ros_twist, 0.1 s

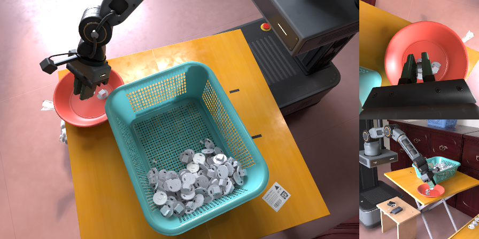R 751 75 65, 50 24 -83, 44 -90 0, 14. Camera 660 485 683, -16 -35 -92, -92 40 1

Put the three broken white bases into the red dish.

twist: {linear: {x: 0.009, y: 0.003, z: -0.009}, angular: {x: 0.00, y: 0.00, z: 0.00}}
gripper: {position: 0.000}
